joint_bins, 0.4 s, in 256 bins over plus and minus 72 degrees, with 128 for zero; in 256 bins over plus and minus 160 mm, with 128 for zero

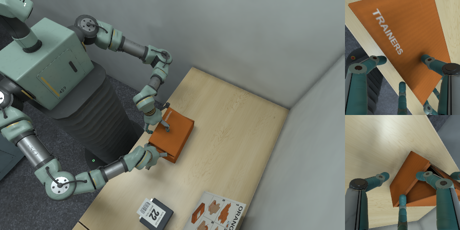R joints 72 21 -97 83 105 -68 -17, 509 -8 97, -3 35 -93, -9 93 36, 66, tips 0 -41 147, 36 21 147, -34 20 147. L joints 51 31 -70 117 92 -126 -56, 443 123 128, 21 2 -98, 97 9 21, 82, tips 0 53 146, 41 -24 146, -41 -24 146. Torso joints 486. Base. Camera 777 -197 1111, -28 37 -88, 84 53 -4

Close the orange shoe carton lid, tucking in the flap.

130 131 128 132 130 126 129 122 128 128 128 128 128 128 128 128 128 131 125 128 109 148 130 116 153 128 127 128 128 128 128 128 128 128 128 128 128 128
